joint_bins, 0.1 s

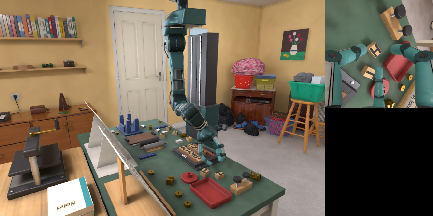R joints -70 10 92 38 -100 33, 138 448 75, -3 62 -78, 85 42 30, 52, tips 0 -34 153, 29 17 152, -30 17 152. Torso joints 792. Base. Camera 695 1041 526, -43 -86 -26, -89 45 -3

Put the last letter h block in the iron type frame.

128 129 126 128 129 128 90 128 128 128 128 128 128 128 128 128 128 128 128 128
